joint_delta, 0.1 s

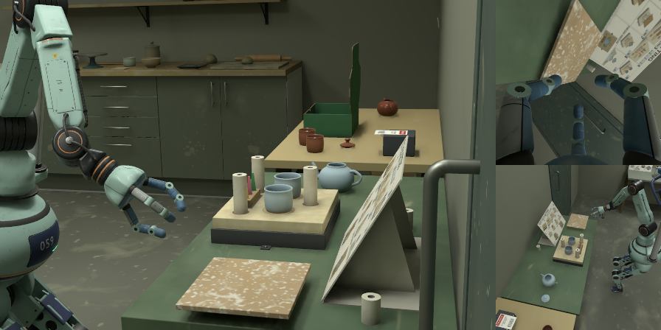R joints 41 23 121 -63 -41 36, 491 -270 927, 81 0 -58, 58 -1 81, 59, tips 0 -38 146, 32 19 146, -33 19 146. Torso joints 213. Base. Camera 977 -1531 1362, -24 94 -24, 97 24 -3

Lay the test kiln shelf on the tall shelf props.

R489518499538510467501t500500500i500500500m500500500 B500500500
